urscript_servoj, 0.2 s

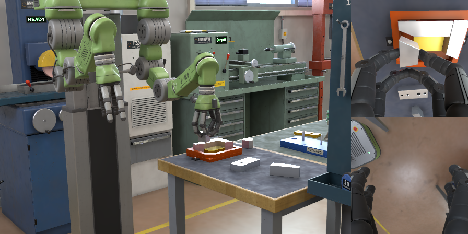R joints 9 0 93 31 110 165 118, 542 -251 232, 9 6 -99, 94 -34 7, 126, tips 18 -74 147, 18 74 147, -18 74 147, -18 -74 147. L joints -4 -19 69 69 104 165 20, 466 174 93, 1 1 -100, -2 100 1, 23, tips 18 19 146, 18 -21 146, -18 -5 141, -18 5 141. Torso joints 734. Base. Camera 1737 -860 476, -80 56 -19, 58 82 -3
servoj([0.1538, -0.0049, 1.6236, 0.5331, 1.9152, 2.8753, 2.0664]) # right
rq_move(0) # right
set_thumb([0.018, -0.074, 0.147]) # right
set_index([0.018, 0.074, 0.147]) # right
set_middle([-0.018, 0.074, 0.147]) # right
set_ring([-0.018, -0.074, 0.147]) # right
servoj([-0.0659, -0.3323, 1.2052, 1.2009, 1.8214, 2.8773, 0.3439]) # left
rq_move(208) # left
set_thumb([0.018, 0.019, 0.146]) # left
set_index([0.018, -0.021, 0.146]) # left
set_middle([-0.018, -0.005, 0.141]) # left
set_ring([-0.018, 0.005, 0.141]) # left
set_torso([0.734])
set_base([0.000, 0.000, 0.0000])

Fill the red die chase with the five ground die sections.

servoj([0.1542, -0.0069, 1.6251, 0.5340, 1.9156, 2.8756, 2.0661]) # right
servoj([-0.0869, -0.3137, 1.1566, 1.2302, 1.8288, 2.8754, 0.3982]) # left
rq_move(238) # left
set_thumb([0.018, -0.016, 0.126]) # left
set_index([0.019, 0.027, 0.115]) # left
set_middle([-0.018, 0.025, 0.119]) # left
set_ring([-0.018, -0.026, 0.120]) # left
set_base([0.000, 0.000, -0.0002])
